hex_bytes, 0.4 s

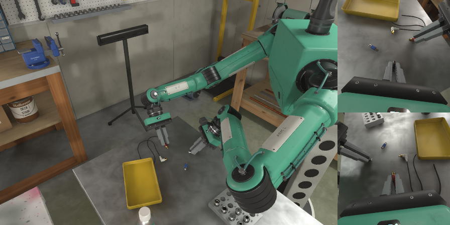R -22 733 744, 31 70 -65, -91 1 -43, 9. L 100 733 697, -62 77 -11, -18 0 98, 9. Camera 750, 0 61 79, 100 1 0

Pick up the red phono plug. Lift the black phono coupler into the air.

8D780F71A7C380B7BEFFC8EF7FB7297B97F8853FF3
